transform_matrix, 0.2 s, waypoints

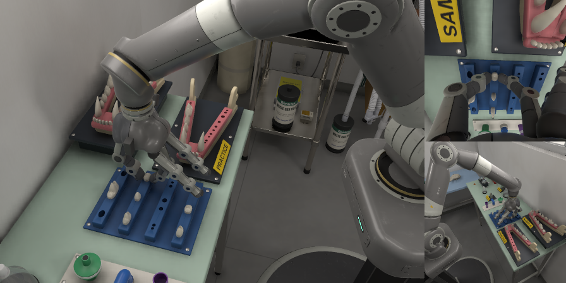R 585 -65 43, -4 1 -100, -97 26 4, 11, tips 0 -20 176, 30 124 158, 0 15 178, -30 124 158. Base. Camera 480 554 746, -4 -72 -70, -100 1 5
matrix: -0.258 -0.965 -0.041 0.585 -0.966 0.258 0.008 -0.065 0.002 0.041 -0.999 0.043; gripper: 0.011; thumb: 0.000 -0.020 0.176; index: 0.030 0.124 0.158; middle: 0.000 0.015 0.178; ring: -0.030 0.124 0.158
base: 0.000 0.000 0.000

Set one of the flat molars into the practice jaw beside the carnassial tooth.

matrix: -0.258 -0.965 -0.041 0.585 -0.966 0.258 0.008 -0.065 0.003 0.041 -0.999 0.042; gripper: 0.000; thumb: 0.000 -0.014 0.174; index: 0.030 0.116 0.164; middle: 0.000 0.007 0.175; ring: -0.030 0.116 0.164
